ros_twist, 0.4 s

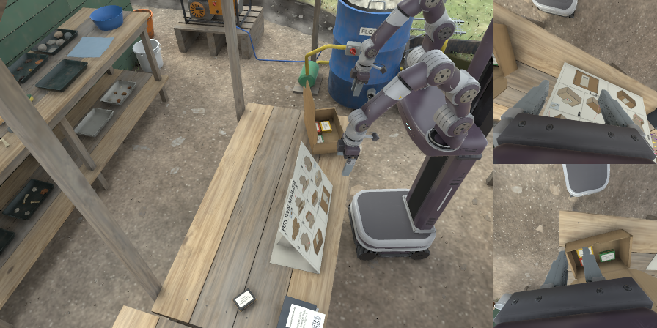R 322 -179 215, 11 0 -99, -1 100 0, 30. L 447 264 218, 11 0 -99, 0 100 0, 94. Base. Camera 726 1157 1288, 8 -64 -76, -100 -2 -8

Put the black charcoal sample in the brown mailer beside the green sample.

right_twist: {linear: {x: 0.018, y: 0.014, z: -0.005}, angular: {x: -0.01, y: 0.02, z: 0.00}}
right_gripper: {position: 0.030}
left_twist: {linear: {x: 0.018, y: 0.013, z: -0.012}, angular: {x: -0.01, y: 0.02, z: 0.00}}
left_gripper: {position: 0.094}
cmd_vel: {linear: {x: 0.099, y: 0.264}, angular: {z: -0.050}}
